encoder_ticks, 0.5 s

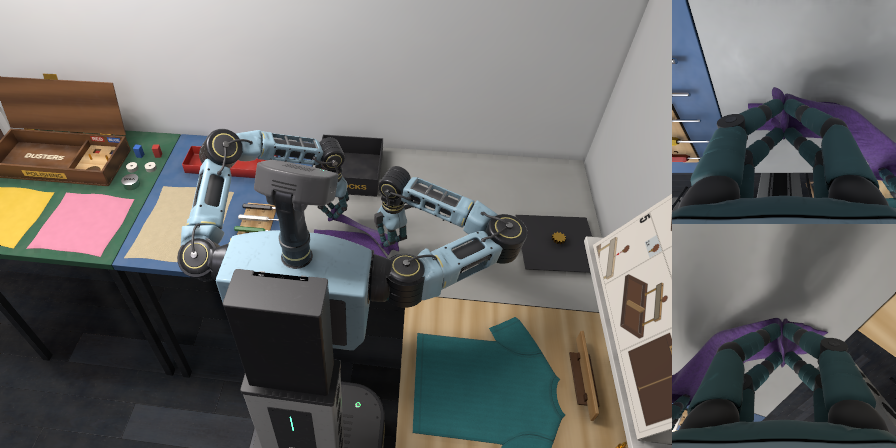R joints 86 61 -82 130 -89 95 35, 368 -189 88, 0 0 -100, -83 -56 0, 0, tips 18 -10 131, 19 6 131, -19 7 132, -19 -8 132. L joints 120 7 -122 87 -57 67 -24, 461 -8 89, 0 -1 -100, 1 -100 1, 0, tips 19 7 132, 19 -8 132, -19 -7 132, -19 8 132. Torso joints 582. Base. Camera -669 -230 1279, 66 13 -74, 15 -99 -3
3029,2738,1115,3523,1039,3124,2449,0,18,-10,131,19,6,131,-19,7,132,-19,-8,132,3408,2126,665,3041,1405,2812,1773,0,19,7,132,19,-8,132,-19,-7,132,-19,8,132,582,0,0,2048

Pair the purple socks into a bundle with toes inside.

2974,2735,1073,3603,962,3080,2529,0,18,22,110,19,-35,96,-19,-35,95,-19,35,94,3408,2157,626,3166,1353,2728,1846,0,19,-24,110,19,34,96,-19,35,95,-19,-36,95,582,0,0,2048
